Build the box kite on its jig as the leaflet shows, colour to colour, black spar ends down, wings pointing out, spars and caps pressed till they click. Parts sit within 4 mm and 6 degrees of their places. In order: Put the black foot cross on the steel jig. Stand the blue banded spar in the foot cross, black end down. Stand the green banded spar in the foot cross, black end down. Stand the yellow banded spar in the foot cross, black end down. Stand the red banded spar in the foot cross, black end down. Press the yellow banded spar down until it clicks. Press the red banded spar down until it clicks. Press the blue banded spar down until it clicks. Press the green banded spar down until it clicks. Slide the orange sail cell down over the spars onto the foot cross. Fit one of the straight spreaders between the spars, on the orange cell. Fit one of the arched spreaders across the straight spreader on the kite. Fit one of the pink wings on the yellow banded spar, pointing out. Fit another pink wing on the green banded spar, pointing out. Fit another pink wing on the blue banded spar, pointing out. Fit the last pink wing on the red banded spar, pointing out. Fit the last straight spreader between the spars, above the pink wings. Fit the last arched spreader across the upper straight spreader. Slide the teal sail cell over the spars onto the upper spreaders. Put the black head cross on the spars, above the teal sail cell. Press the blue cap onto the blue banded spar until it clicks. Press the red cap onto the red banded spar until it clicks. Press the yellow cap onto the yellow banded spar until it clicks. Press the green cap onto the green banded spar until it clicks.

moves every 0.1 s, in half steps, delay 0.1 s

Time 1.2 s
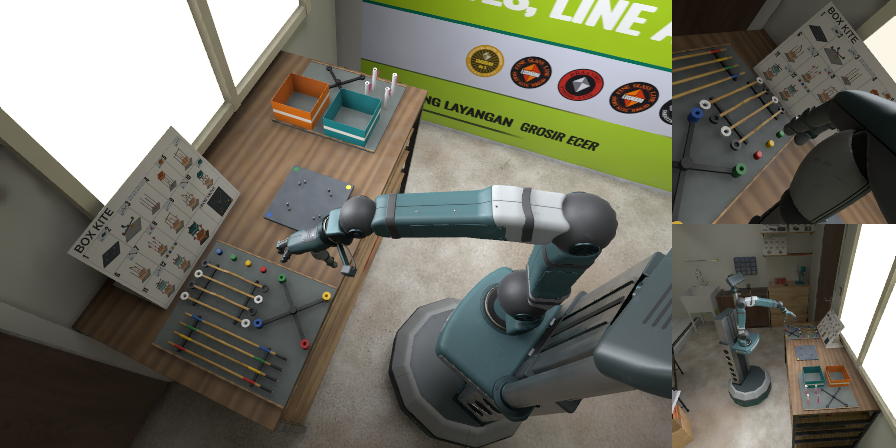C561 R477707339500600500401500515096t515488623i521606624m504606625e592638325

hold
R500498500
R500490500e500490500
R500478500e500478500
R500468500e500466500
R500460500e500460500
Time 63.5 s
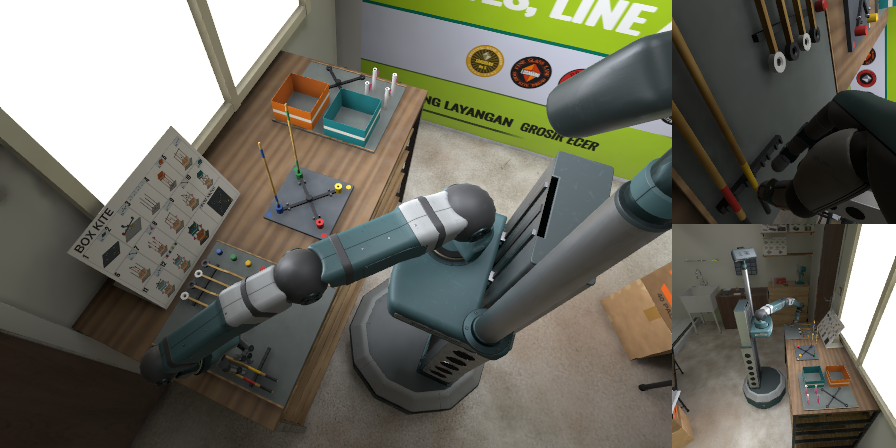C561 R436754288544582464538520591004t515533625i515560626m506544574e480665313

R498534501
R500528500
R500522500
R500512500
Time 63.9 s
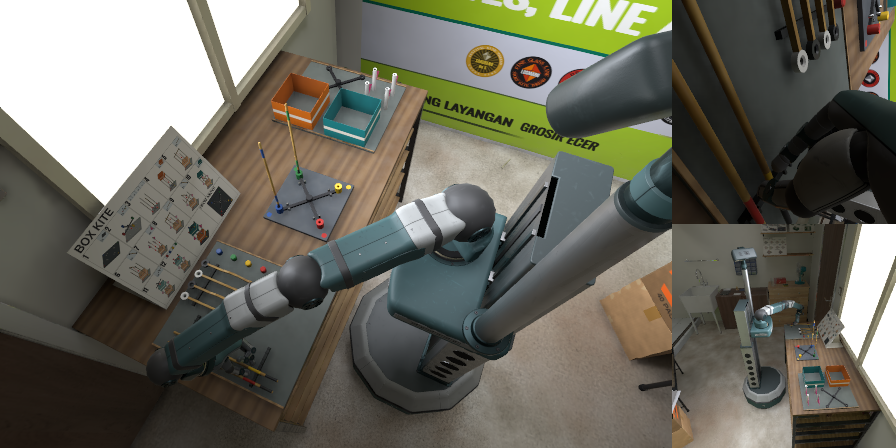C561 R436760288545582464538520591004t515533625i515560626m506544574e479672313

hold
hold
Rt500506500i501495500
hold
Rt500506500i501494500
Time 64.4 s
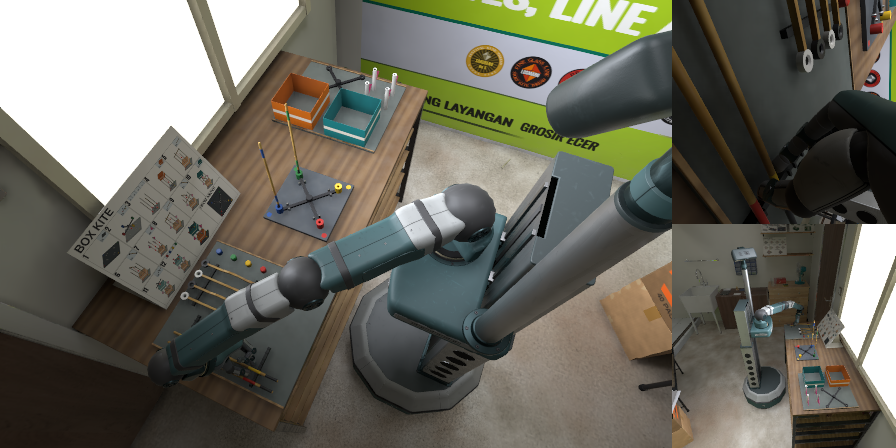C561 R436761288544582464538520590004t515533625i515560626m506544574e480674313

Ri501494500
Rt500503499i500497499
Rt501507497i501494497m500500498
Rt501509497i501492496m500500497
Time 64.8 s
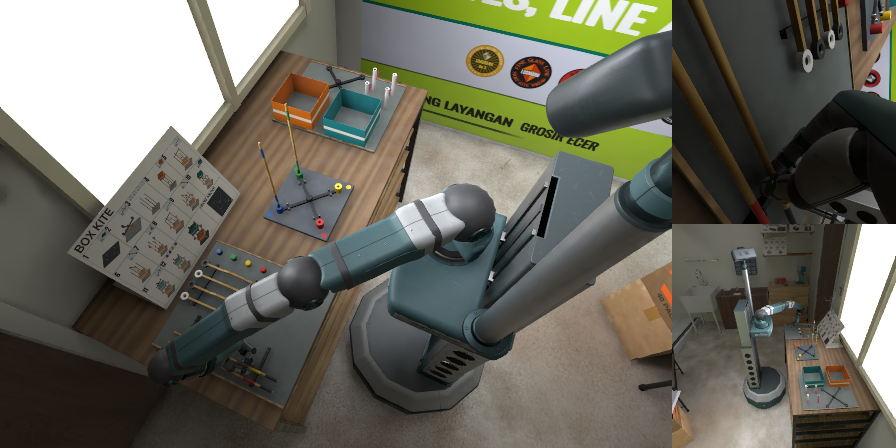C561 R436761288544582463538520590000t515537625i516556627m506544574e480674313

Rm500500497
Rt501511497i502490497m500500497
Rt500509498i501493498m500500497
Rt500507499i501494499m500500497
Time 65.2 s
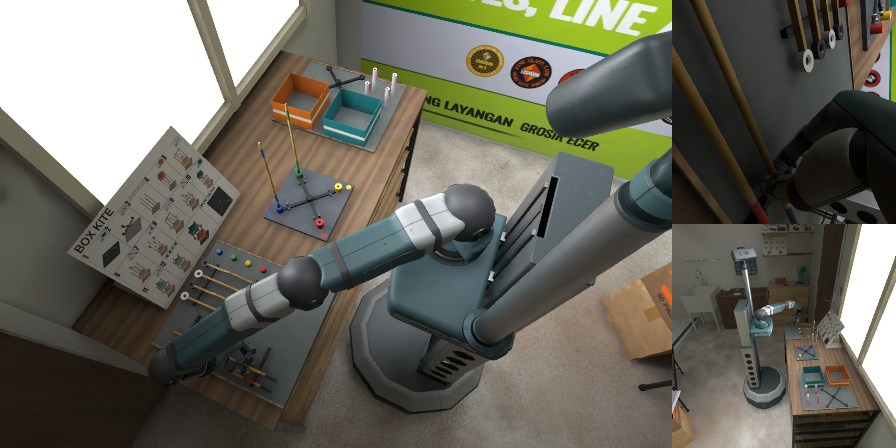C561 R436761288544582463538520590000t515538624i516555626m506544571e480674313

Rm500500497
hold
Rm499498499
Rm499498499
hold
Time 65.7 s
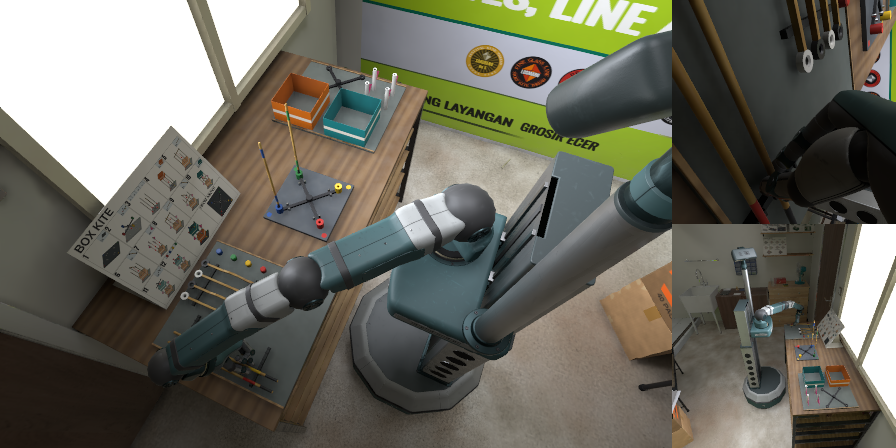C561 R436761288544582463538520590000t515538625i516555626m506542567e480674313

Rm500499498
hold
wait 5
R504478499498500506500
R509454498497500512500
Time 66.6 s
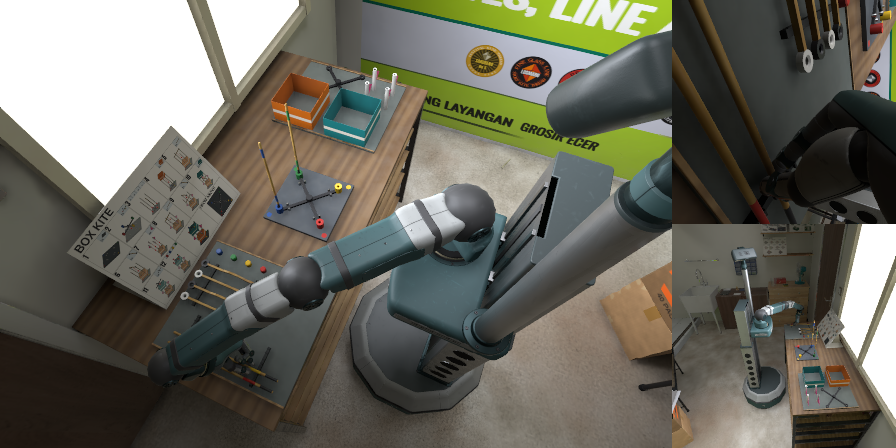C561 R436761288544582463538520590000t515538625i516555626m506541565e480674313

R511444497494500513500
R509456498495500509500
R505474497
R502490499499500502500
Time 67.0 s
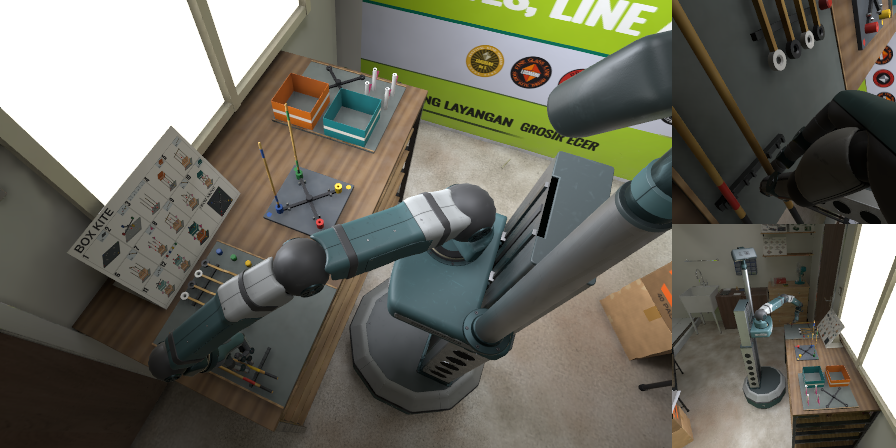C561 R437752288538584461536526590000t515538625i516555626m506541565e481654313

R501498498
hold
B499500499
B490500491
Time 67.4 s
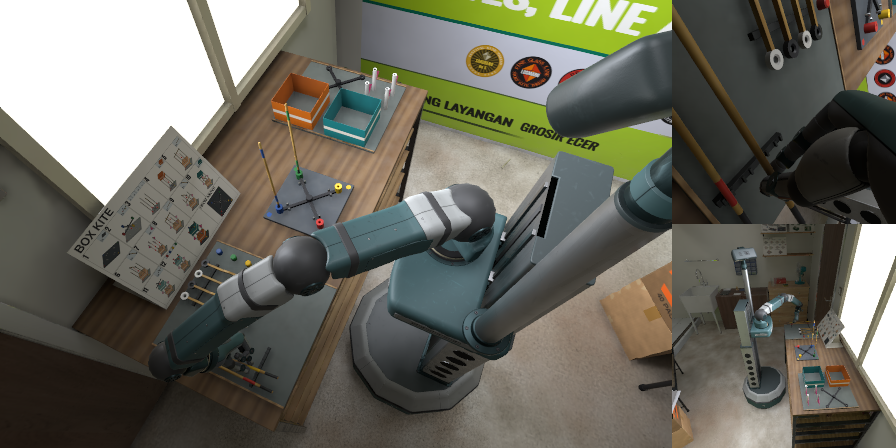C561 R437751288537584461536526590000t515538625i516555626m506541565e481652313

B476500477
R504498501 B463501465
B461501463
R500500502 B470501472
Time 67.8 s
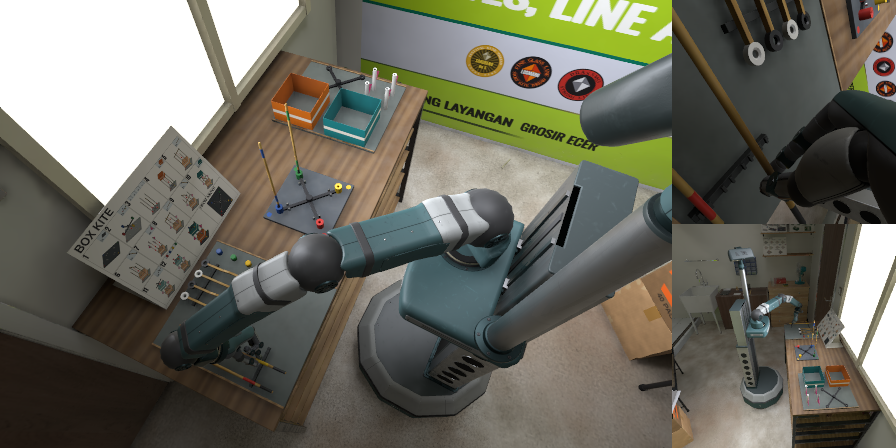C561 R444751293534584458542526587000t515538625i516555626m506541565e487652314

B486500487
R496502499
hold
hold
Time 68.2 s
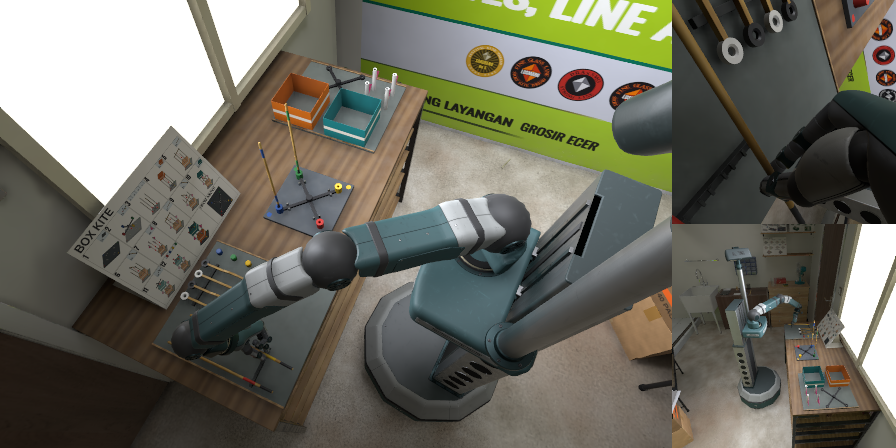C561 R447751295533584457545526585000t515538625i516555626m506541565e493652315

hold
hold
hold
R504484523497502506500
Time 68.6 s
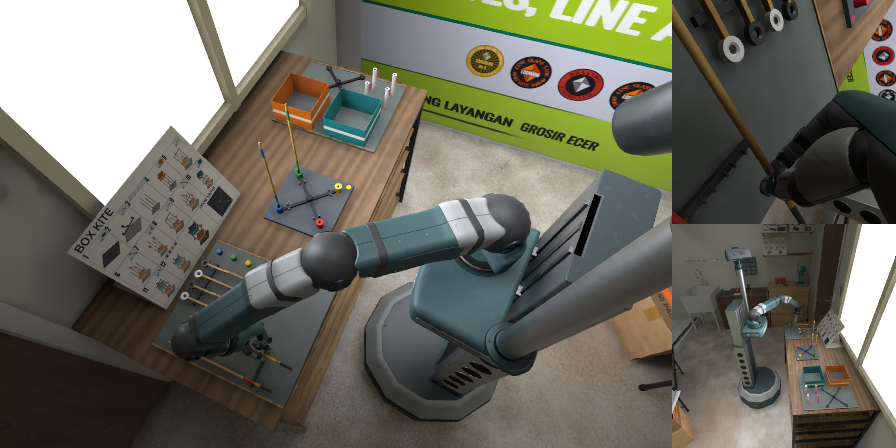C561 R447751295533584457545526586000t515538625i516555626m506541565e493652315

R510464548491504515500
R515444578488504522500
R521436595485506528500
R521432605486508532500
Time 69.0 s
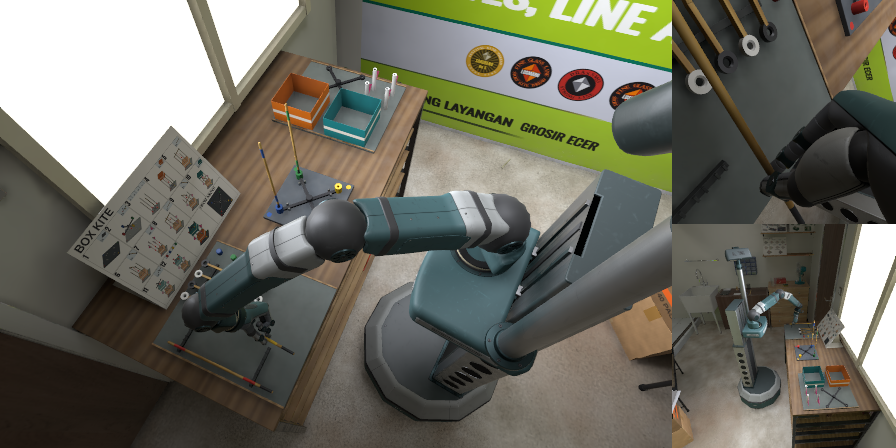C561 R449743306522584451543537582000t515538625i516555626m506541565e496636321

R524434610488508535500
R526438612490508537500
R526444612494508537500
R524450613497508540500
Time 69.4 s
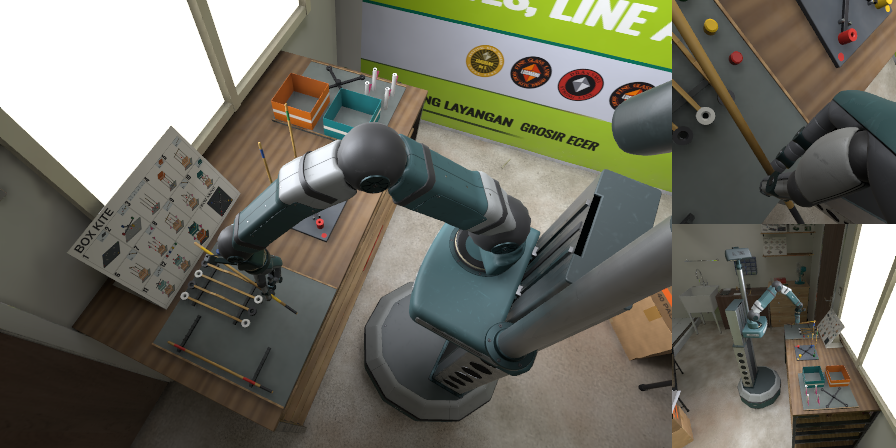C561 R452730330496582443536554576000t515538625i516555626m506541565e509611337

R525454616501508541500
R529454616505506541500
R533456615509506544500
R540458614514506547500
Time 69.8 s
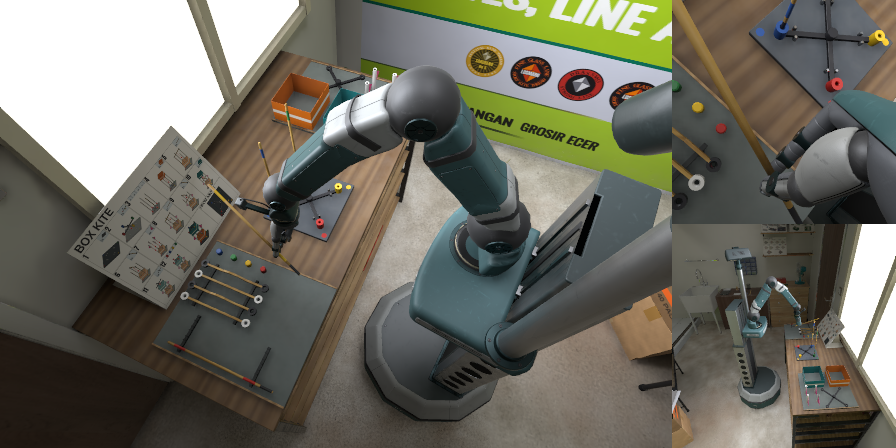C561 R457719355469578446522562576000t515538625i516555626m506541565e526597348

R548462611520506548500
R555474607525508547500
R560488601529512545500
R560510603530516541500
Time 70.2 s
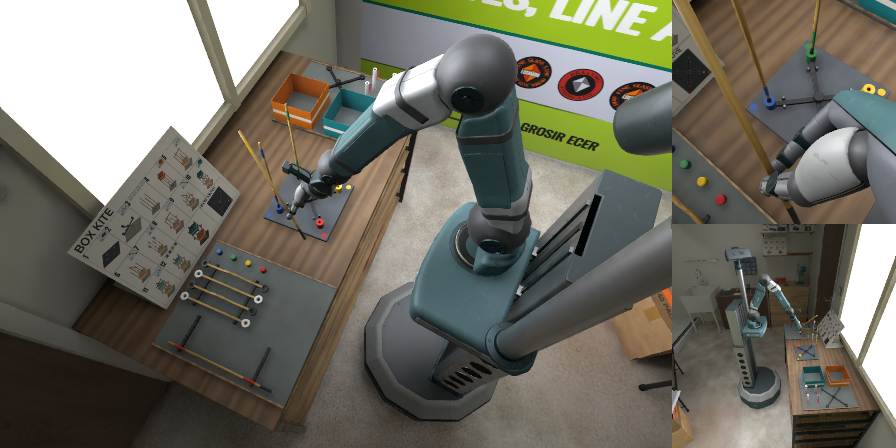C561 R466712377441570459506554584000t515538625i516555626m506541565e542589353

R558528611532520538500
R554544614533522534500
R554552614535522530500
R560552611536520524500
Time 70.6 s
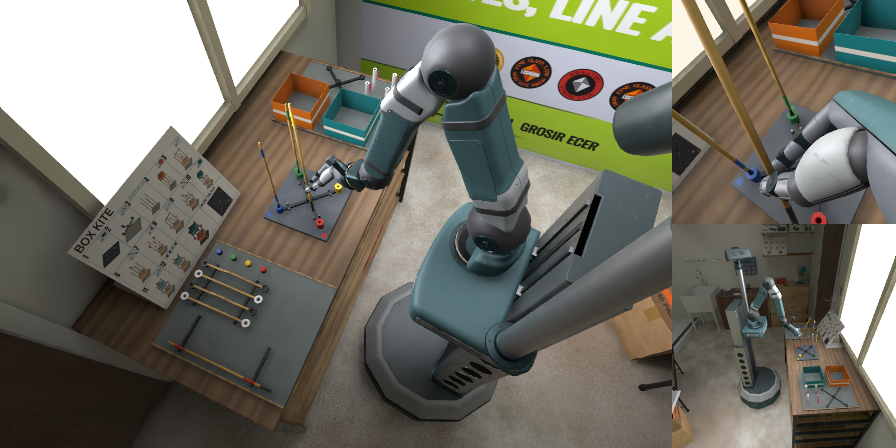C561 R475716396422559480505537593000t515538625i516555626m506541565e539593364

R568548605537520518500
R566548588534520514500
R562550567531516511500
R545548544523512510500
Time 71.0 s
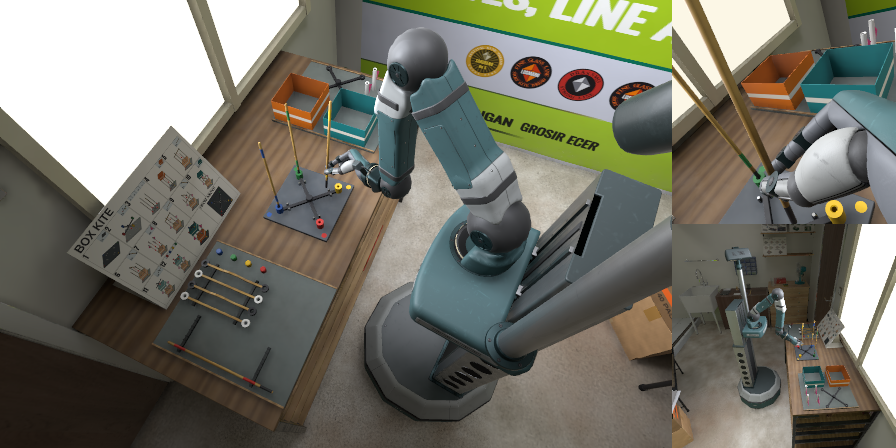C561 R487725417413549505514514598000t515538625i516555626m506541565e529610386

R531542523513508506500
R516526511506504503500
hold
hold
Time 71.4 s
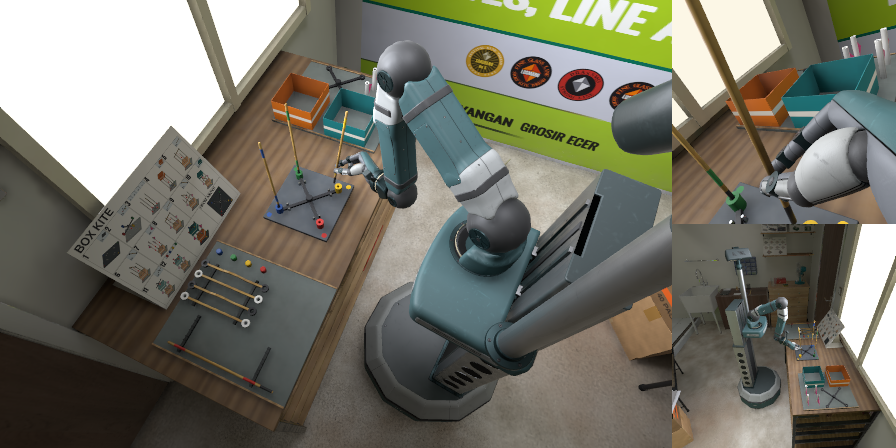C561 R494733424412544516520503598000t515538625i516555626m506541565e527624398

hold
hold
R500504502499498492500
R500508502497496483500
R500508502495494481500
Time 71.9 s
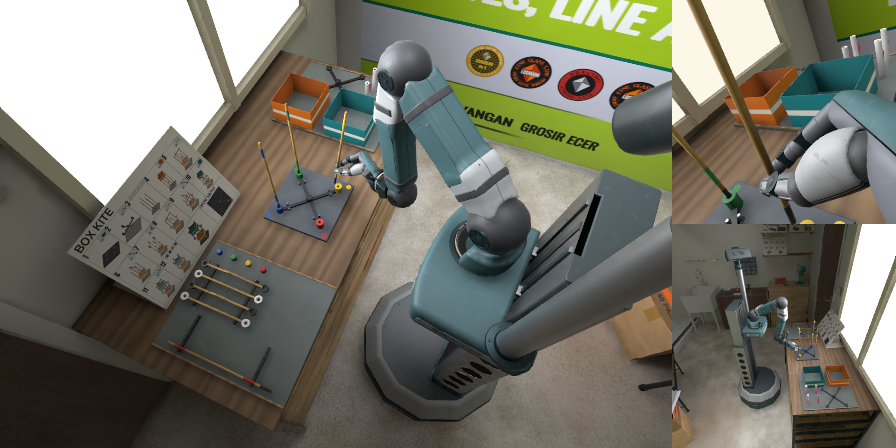C561 R494734424413548515519503598000t515538625i516555626m506541565e527624398

R500508500496496485500
R500510500497498491500
R500512502499498496500
R500516500
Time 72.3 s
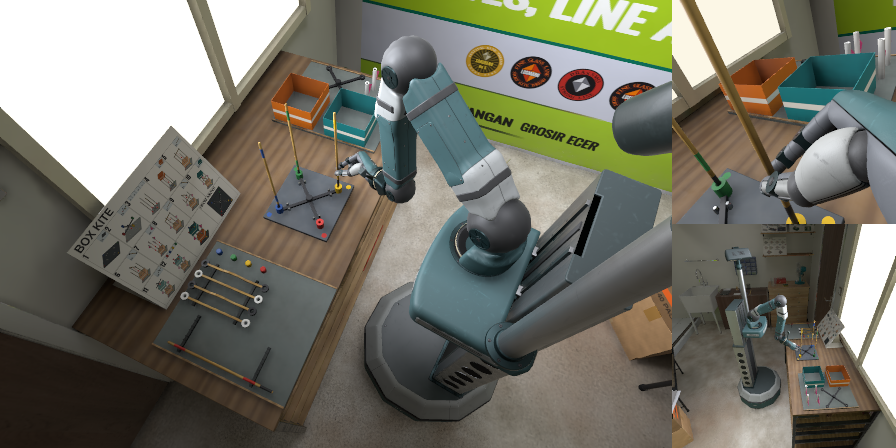C561 R494736424418555512517504598000t515538625i516555626m506541565e528621396

R500518500
R500520500
R500518500
R500512500
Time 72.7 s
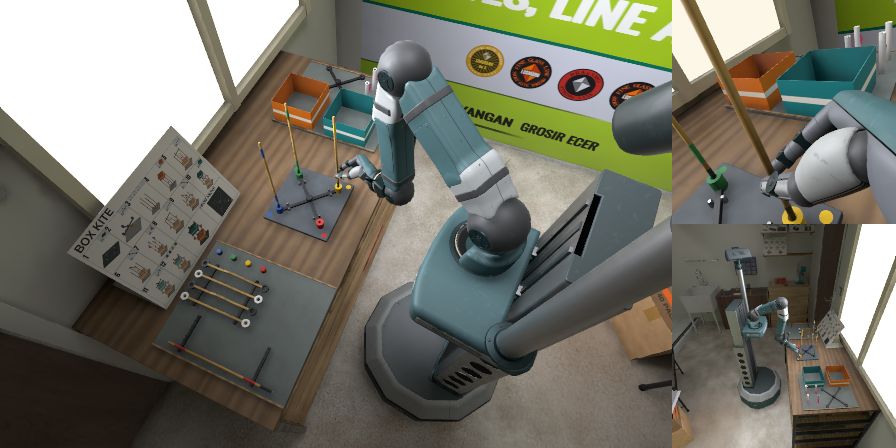C561 R494740424418556512517504599000t515538625i516555626m506541565e527624398

hold
hold
Rt500506498i501495498m500499499
Rt500502499i500498499
Rt500499500i500501500m500500501
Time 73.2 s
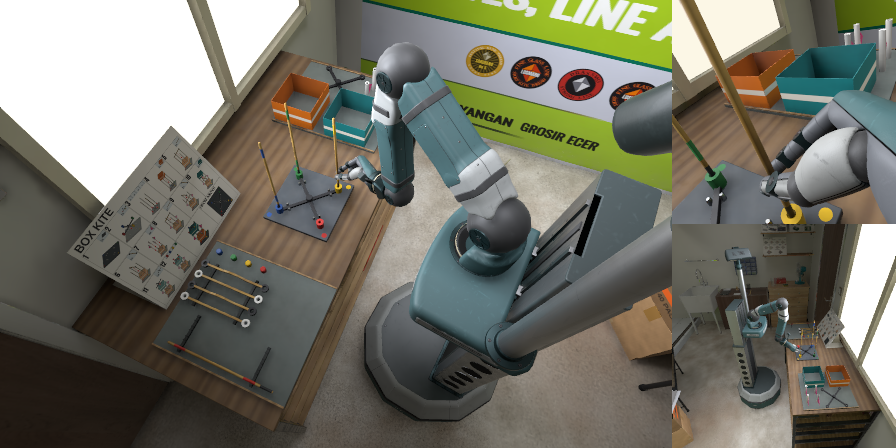C561 R494741424418556512517504599000t515538625i516555626m506541565e526626399

Rt500497500i500503500m500501501
Rt500495500i500505500
Rt500491499i499509499m500501503
Rt500494499i499507499m500501504
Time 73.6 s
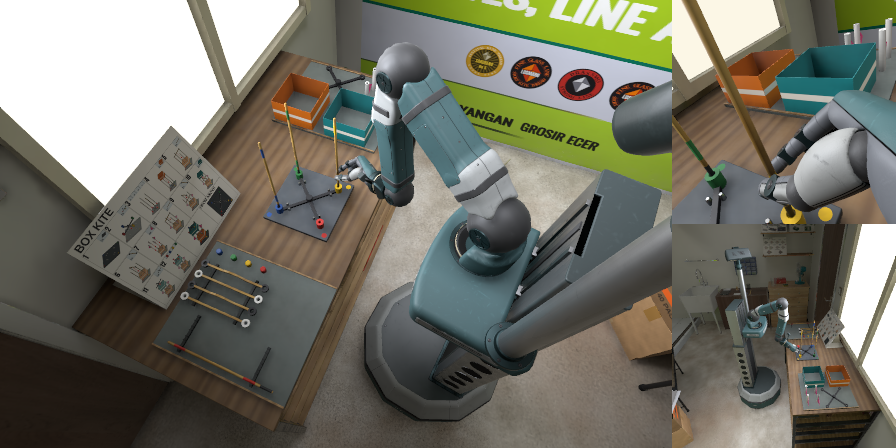C561 R494741424418556512517504599000t515535625i517558626m506542566e526626399

Ri499504499m500500504
Ri499500500
Rt500501500m500500502
Rm500500502
Rm500500502
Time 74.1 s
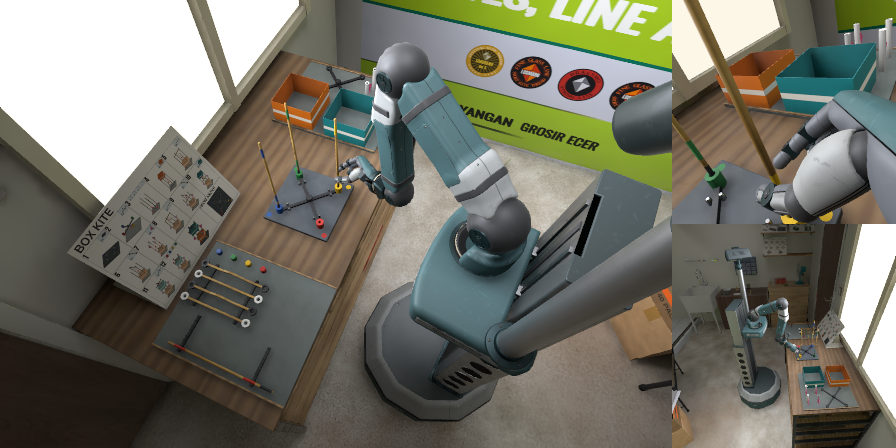C561 R494741424418556512517504599008t515530624i515564625m506542570e526626399

Rm500500502
R502500500t500503500i500497500m500502503
R514488498500502500500t500504499i501495499m500502502
R531474495500506500500t500502500i500497500
R534468493497504493500t500505499i501494499
R521474493492500487500t500500501i500501500
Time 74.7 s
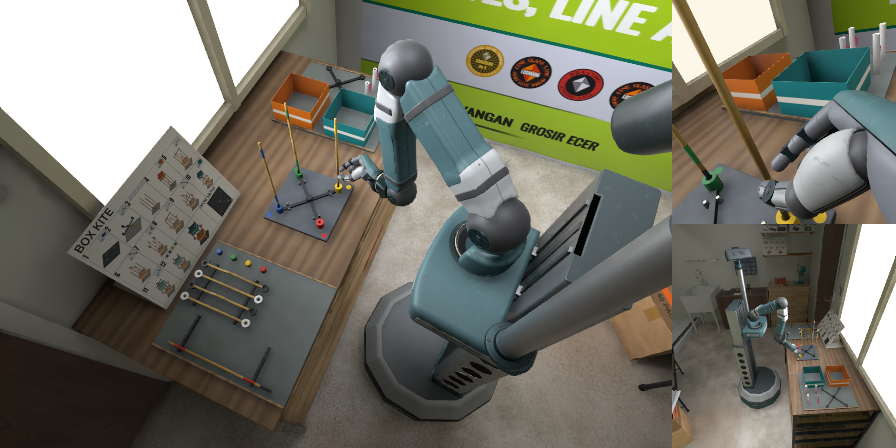C561 R496739424418556513518504598004t515533624i516561625m506543574e528623398

R510482489488494478500t500499500i500501500
R505488485485490471500
R498496477483484469500
R490504472485480469500
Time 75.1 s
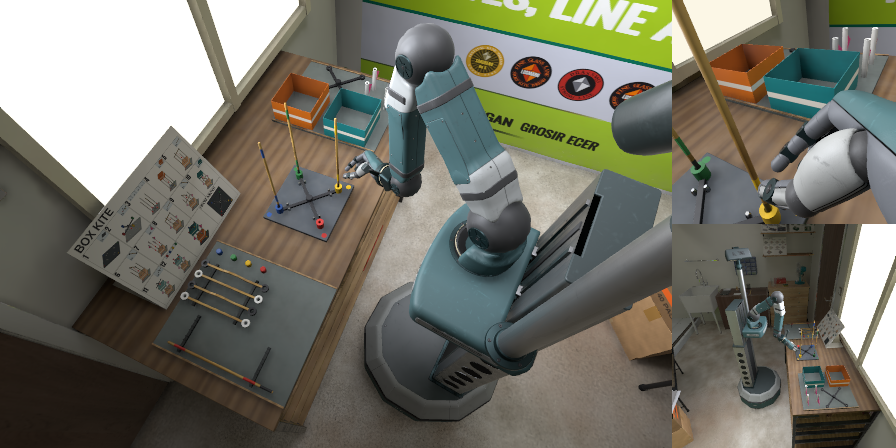C561 R500735422425566508517508598003t515534624i516560625m506544574e534611392

R485518471487478471500
R482528475486478473500
R484538475488480476500
R486540473491480480500
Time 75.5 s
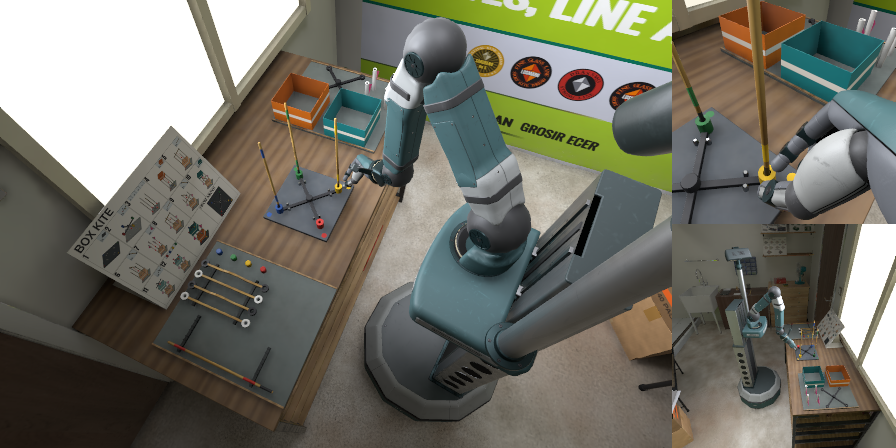C561 R498739415443581489505517598004t515533624i516560625m506544574e535605385

R484524465494480485500
R479502456497480491500
R465488452495480493500
R449484453493480491500
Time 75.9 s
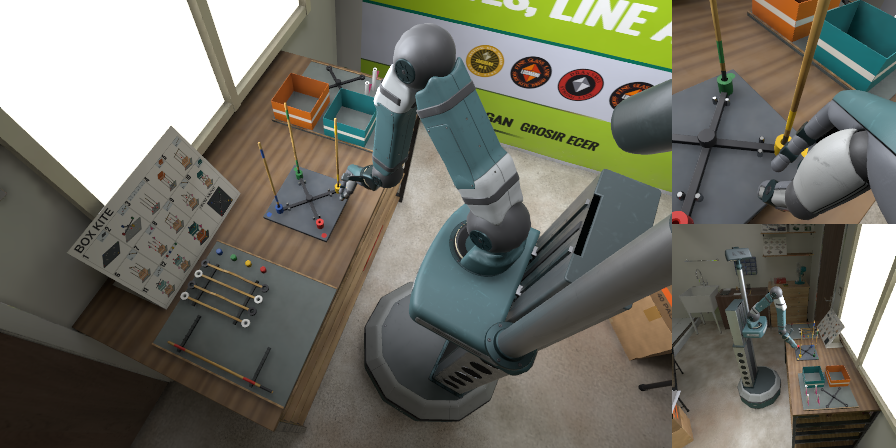C561 R496744409454586479495521598004t515533624i516560625m506544574e531606383

R441488464486488489500
R442492470476498486500
R442498456470506483500
R436504433467510478500
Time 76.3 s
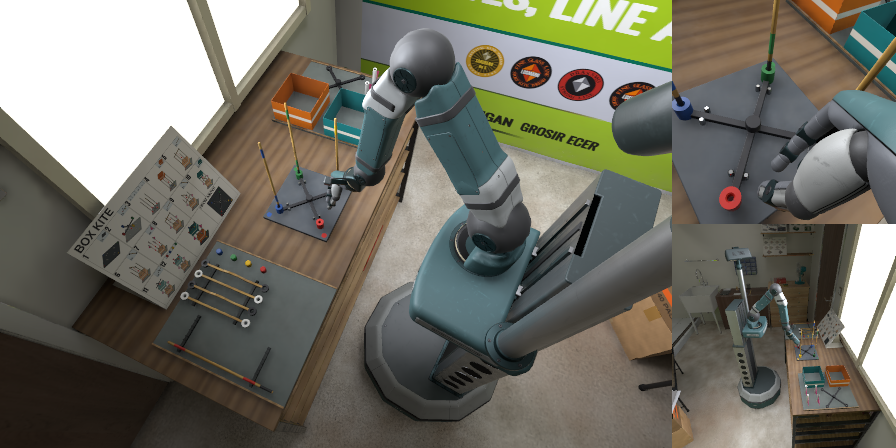C561 R485742399464587466487532594004t515533624i516560625m506544574e529603376

R431510413466510474500
R428514399468510470500
R429514393475512467500
R429514391479512466500
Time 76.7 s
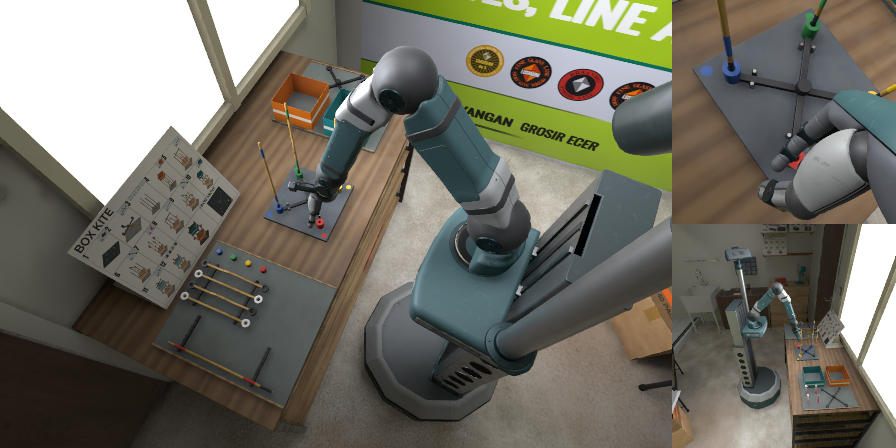C561 R472743382476582448501554584004t515533624i516560625m506544574e521605367

R427514390484514463500
R427516390490514460500
R429514391496514461500
R431514393501514460500
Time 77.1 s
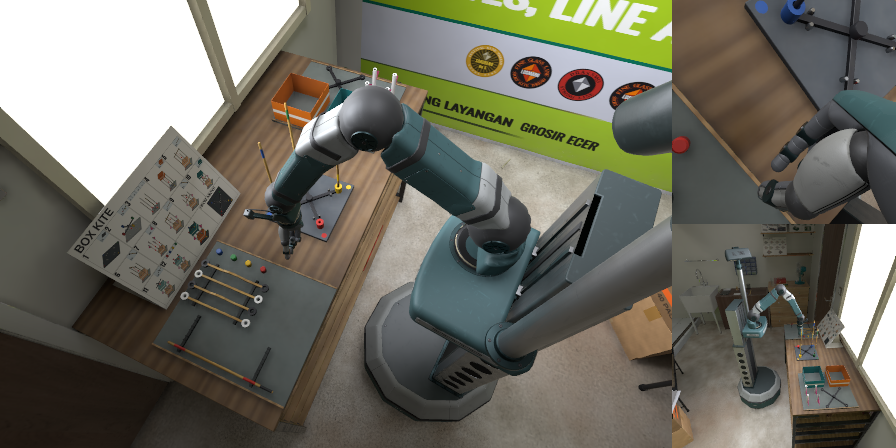C561 R458746359492580440525560576004t515533624i516560625m506544574e508614356

R431514393507514459500
R430516395511516459500
R437514404516514464500
R443512415517512468500
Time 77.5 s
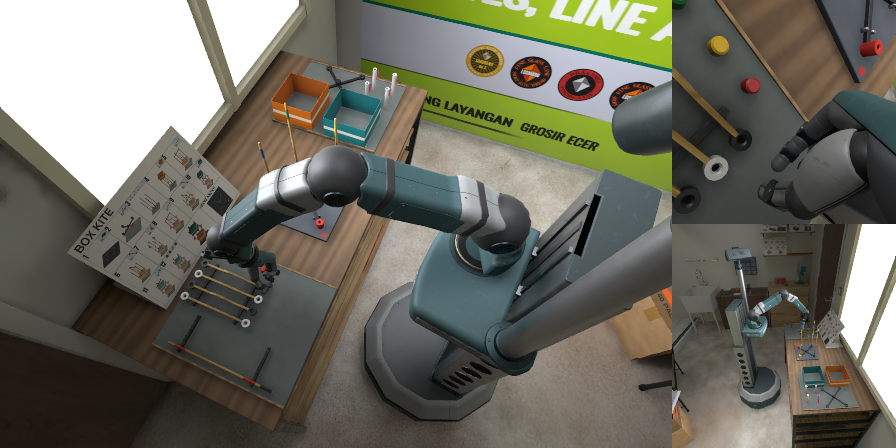C561 R444749335510582444549545574004t515533624i516560625m506544574e495633341

R454510436514510474500
R467508456511508482500
R481504479508504491500
hold
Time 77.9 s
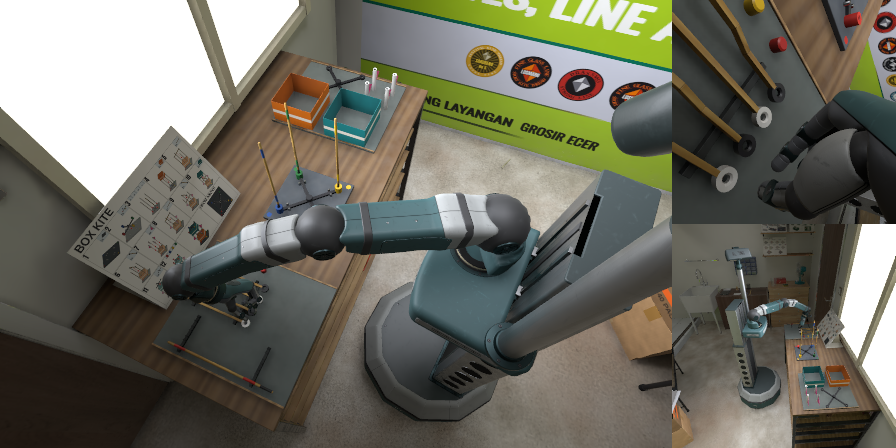C561 R435751320521585452561527574004t515533624i516560625m506544574e488660331

hold
hold
hold
hold
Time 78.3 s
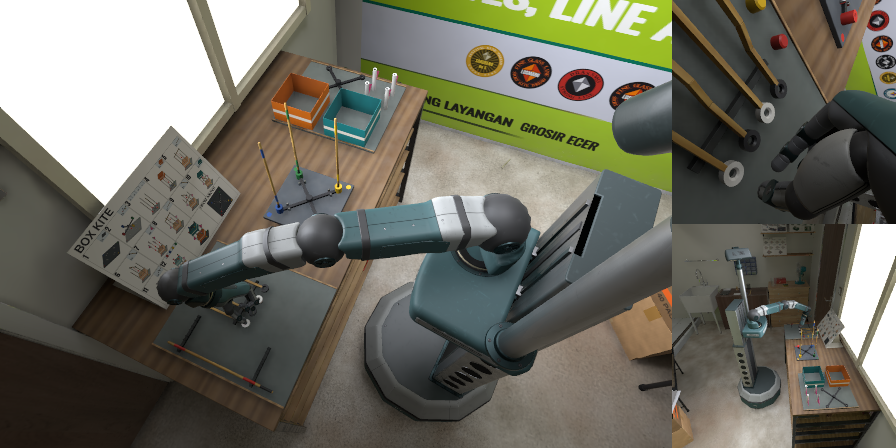C561 R433751319523585453563524574004t515533624i516560625m506544574e488664330

R500500502500500500500
hold
hold
hold
B500500507
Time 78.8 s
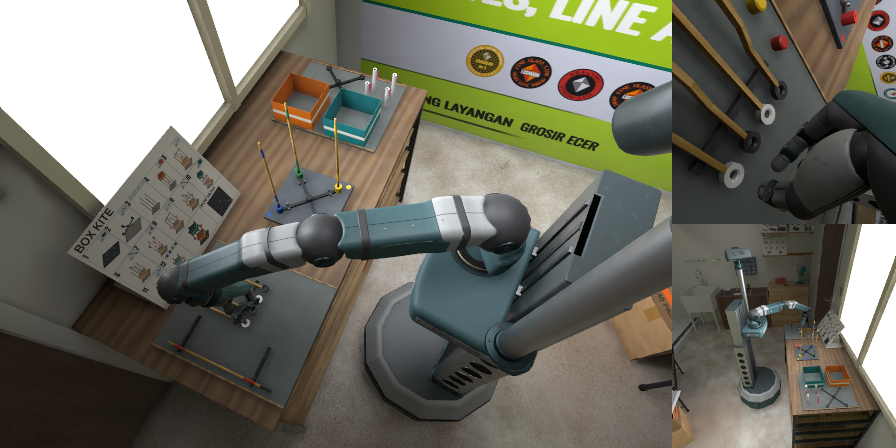C561 R433751319523585453563524574004t515533624i516560625m506544574e488664331

B500500521
R502500498 B500500540
B500500555
R501500496 B500500562
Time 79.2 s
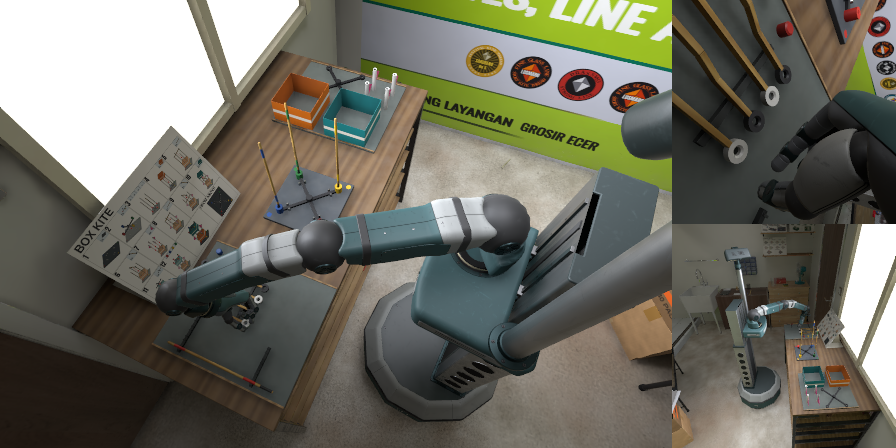C561 R434751311525585454559524577004t515533624i516560625m506544574e489664325

R501500496 B500500561
B500500554
R500498500 B500500540
B500500521
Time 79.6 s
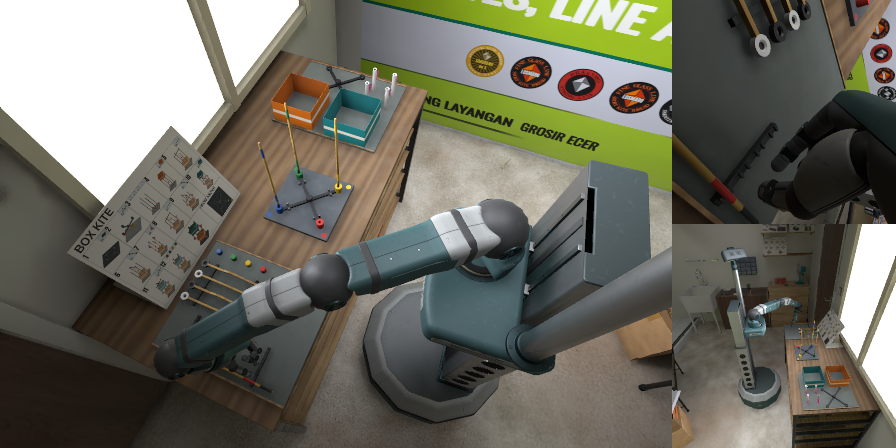C561 R441751284533585459544524586004t515533624i516560625m506544574e492664308

R498500505 B507500505
B519500499
R495502506 B532500500
B536500502
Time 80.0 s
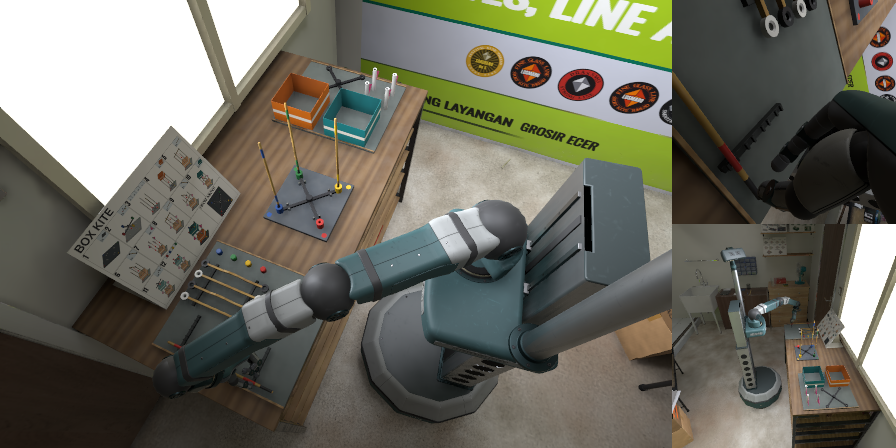C561 R440751281534585460542524588004t515533624i516560625m506544574e489664306

B529500502
hold
hold
hold
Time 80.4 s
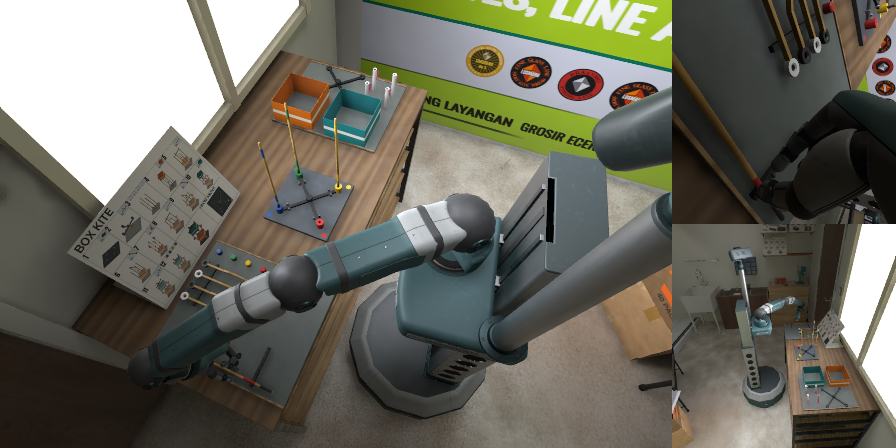C561 R428752284535585460541524588004t515533624i516560625m506544574e478664309

hold
hold
hold
hold
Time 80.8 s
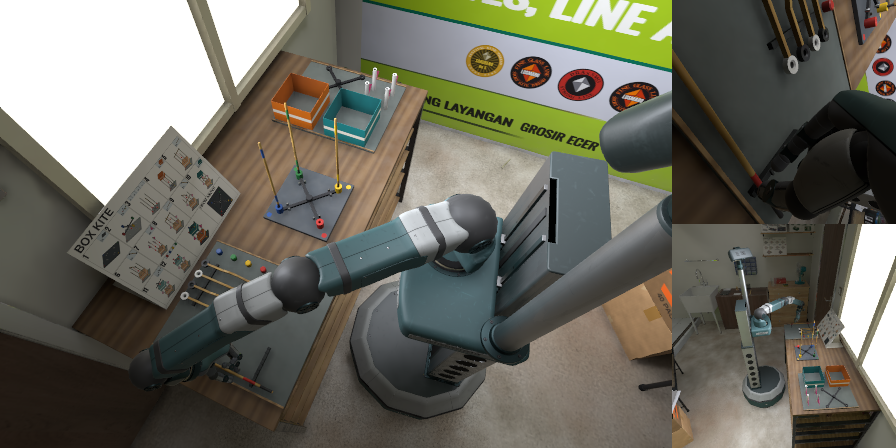C561 R429752283534585460541524588004t515533624i516560625m506544574e479664309

hold
R500502500
R501516503
R500532504
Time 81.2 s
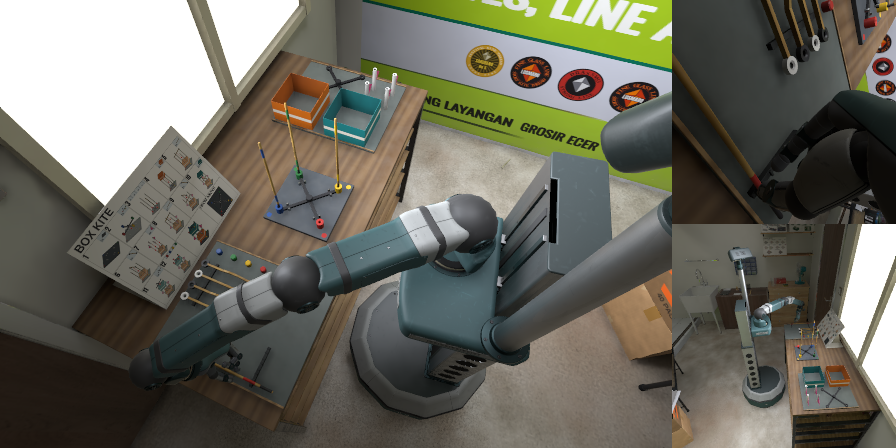C561 R429752283534585460541524588004t515533624i516560625m506544574e479664309

R500540504
R499536502
R500528500
R500520500
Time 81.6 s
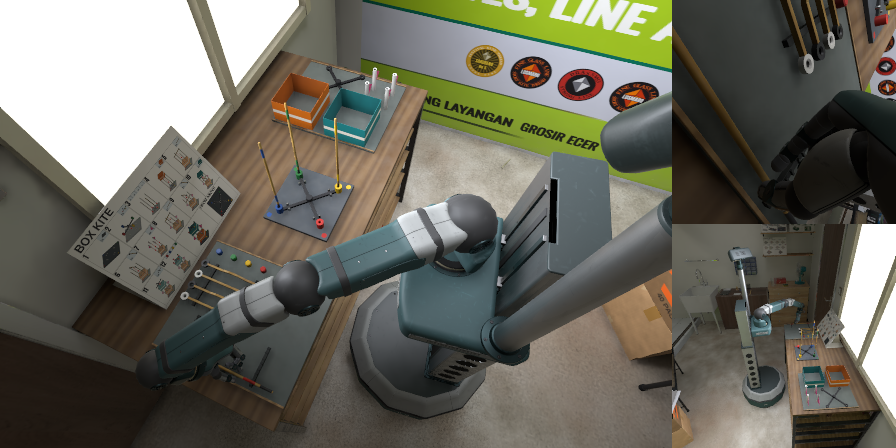C561 R429759284534585460541524588004t515533624i516560625m506544574e479670309

R500512500
hold
hold
Rt500504500i500497500
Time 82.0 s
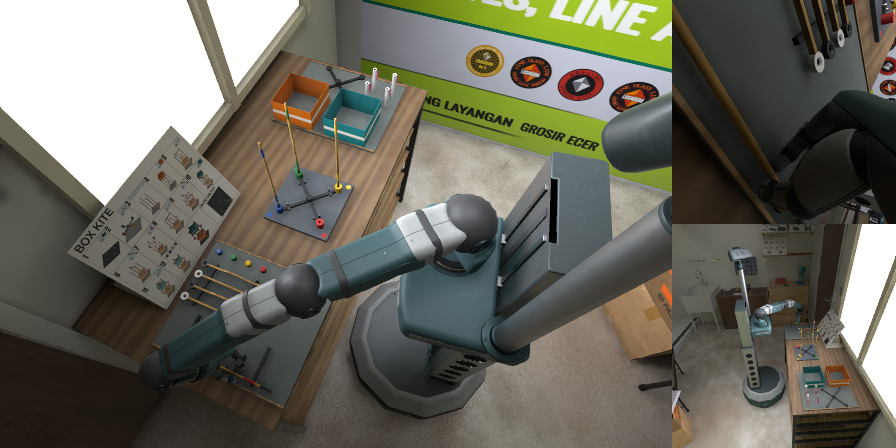C561 R429761284534585460541524588004t515533624i516560625m506544574e479674309

hold
R500502500500500500500i500496500
Rt500504500i501496500
Ri501496500
Rt500499500i500498500
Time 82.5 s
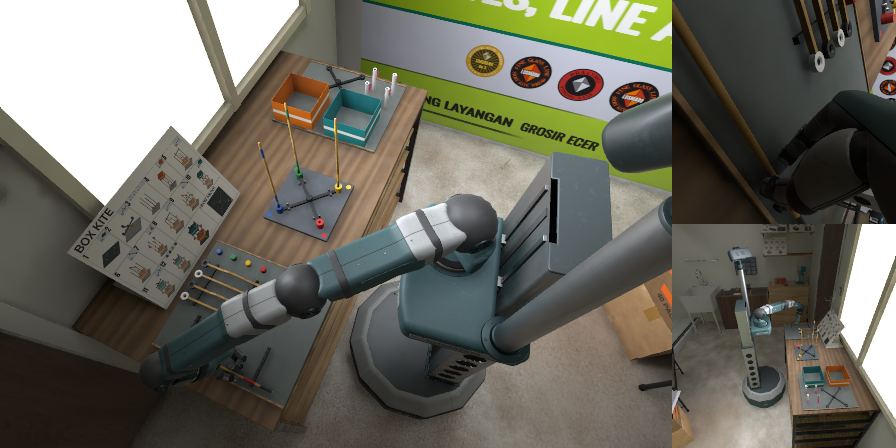C561 R429761284534585460541524588000t515536624i516556625m506544574e479674309

Rt500503499i500497499
Rt501507497i501493497m500500497
R500502500
Rt501507498i501495498m500500497
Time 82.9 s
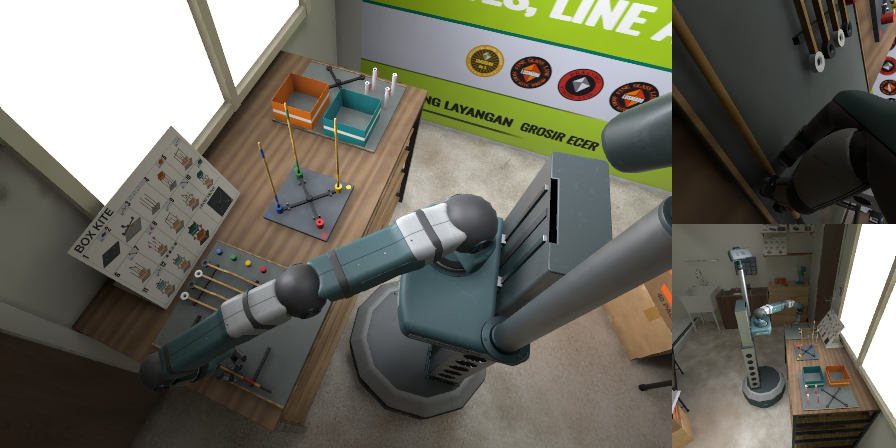C561 R429761284534585460541524588000t515537624i516555625m506544573e479674309

Rt500504499i500498499m500500497
Ri500498500m500500497
Rm500500497
hold
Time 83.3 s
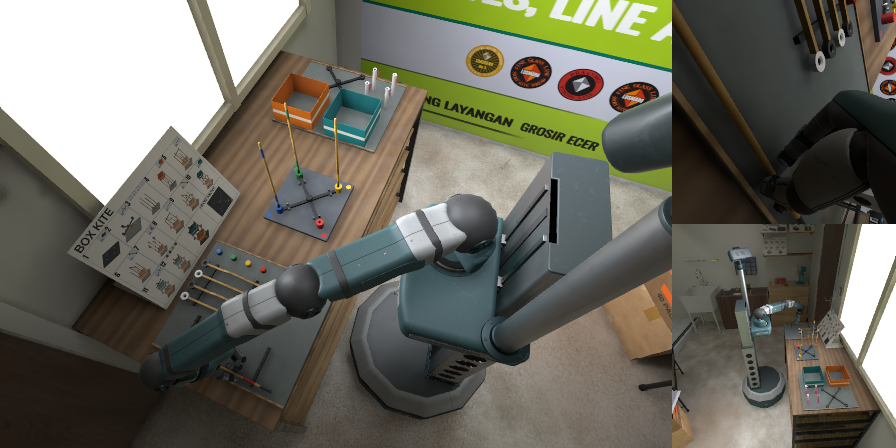C561 R429762284534585460541524588000t515537624i516555625m506544570e479674309

Rt501507498i501496498
Rt501509498i501494498m500500498
Rt501510497i501493497m500500497
Rt501508498i501494498
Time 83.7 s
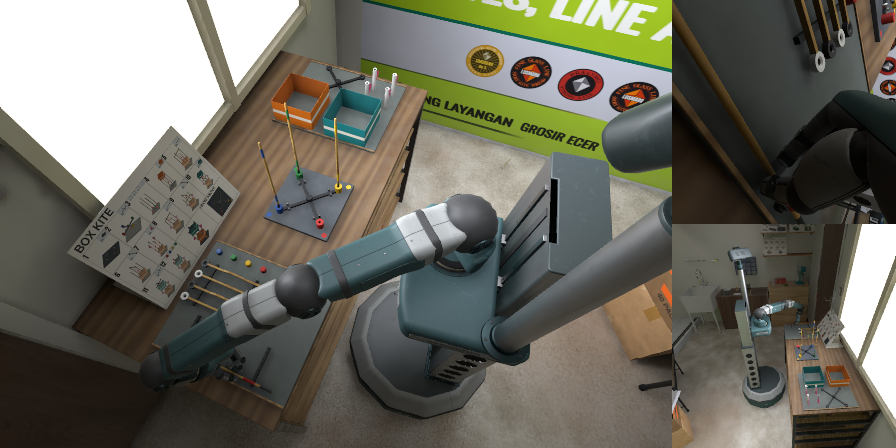C561 R429761284534585460541524588000t515537624i516555625m506544568e479674309

Rt501509497i501492497m500500497
Rt501508498i501494498m500501498
Rt501509497i501493497m500501498
Rt501507498i501494498m499497499
Rm499497499
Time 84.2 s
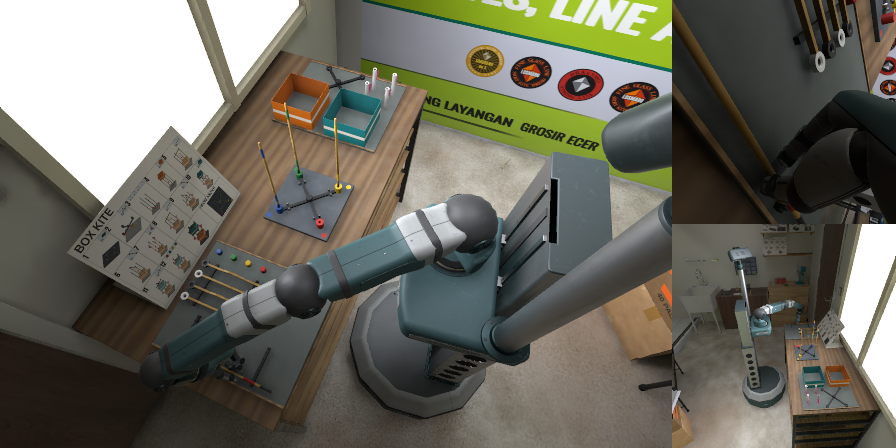C561 R429762284534585460541524588000t515537624i516554625m506545564e479674309

hold
Rm500498500
hold
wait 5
R503478499497500505500
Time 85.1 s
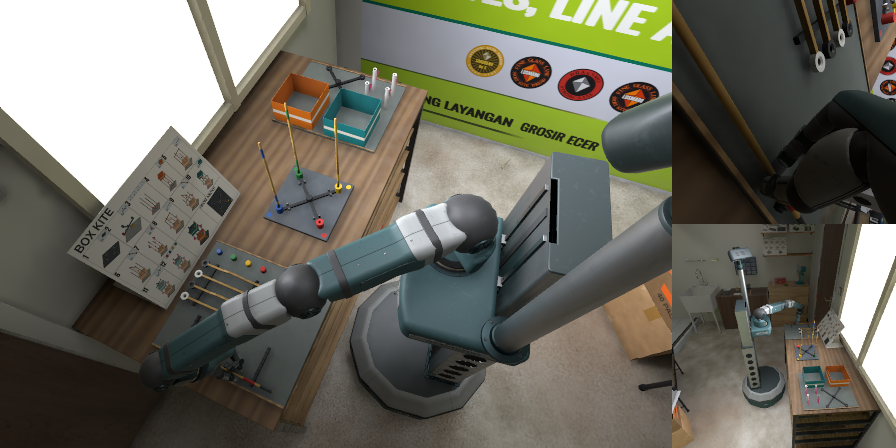C561 R429761284534585460541524588000t515537624i516554625m506541563e479674309

R504454500495500511500
R507446508493500515500
R508458521493500515500
R504466548488500521500
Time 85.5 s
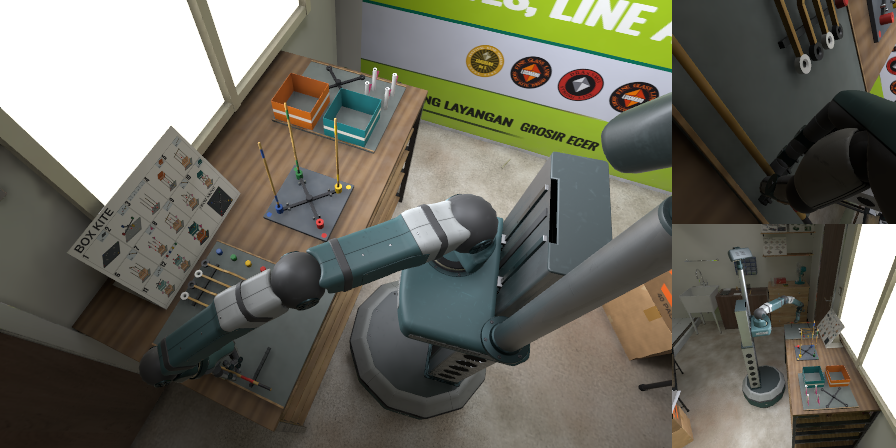C561 R430755284529586458540529587000t515537624i516555625m506541563e479657310

R505468575481500531500
R509466599479498541500
R513464614481498546500
R514464619484498550500
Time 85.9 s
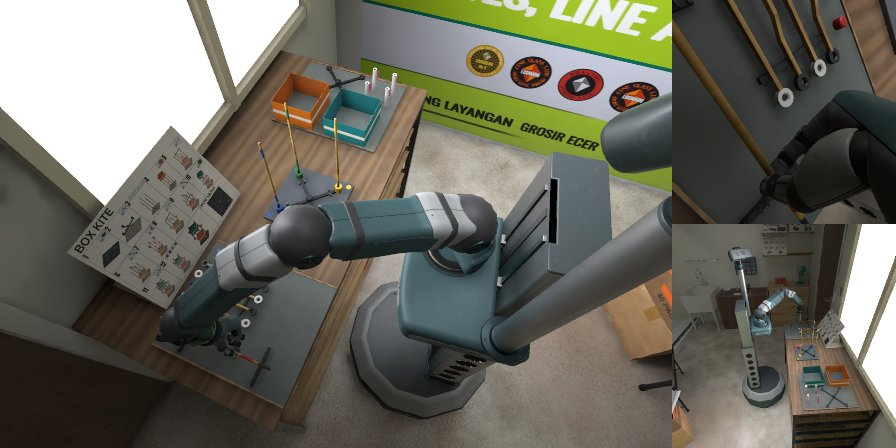C561 R429749296514585449533544583000t515537624i516555625m506541563e484631320

R514466617488500554500
R513466616495500555500
R512466618499500555500
R510470612505500551500
